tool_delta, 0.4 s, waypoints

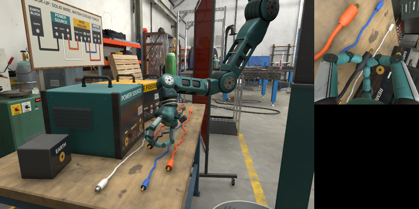R -25 294 674, -51 72 -46, -84 -53 10, 15, tips 0 -21 137, 7 4 132, -15 9 137. Base. Camera 344, 0 22 98, 100 1 0

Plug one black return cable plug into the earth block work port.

R501502498499500499486t500510494i496498498m511494492 B500500500
